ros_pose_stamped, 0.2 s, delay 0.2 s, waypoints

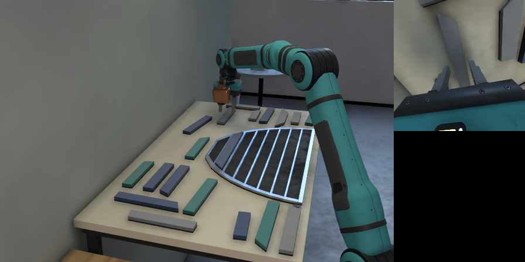R 733 -564 836, 0 0 -100, -99 -11 0, 46. Camera 70 1096 1449, 41 -84 -37, -90 -44 -1
pose: {position: {x: 0.7331, y: -0.5642, z: 0.8358}, orientation: {x: -0.745, y: 0.667, z: -0.001, w: 0.001}}
gripper: {position: 0.0459}

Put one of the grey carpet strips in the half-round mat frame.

pose: {position: {x: 0.7328, y: -0.5642, z: 0.8242}, orientation: {x: -0.747, y: 0.665, z: -0.001, w: 0.001}}
